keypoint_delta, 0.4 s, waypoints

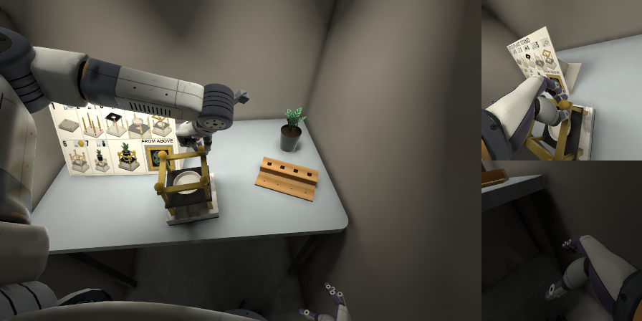R 237 758 88, -40 70 59, 83 0 56, 96, tips 15 -12 123, 21 106 124, 4 106 125, -13 107 122, -28 104 102. L -118 422 422, -1 100 0, 75 0 -66, 18, tips 16 -31 124, 24 -64 125, 6 -63 125, -10 -40 65, -21 -39 59. Base. Camera 1430, 0 75 66, 100 0 0

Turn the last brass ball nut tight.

R500500500t500500500i500500500r500500500 L498500500477501504526501497t501485496i499508498m500507498r500500496l501499497 B500500500
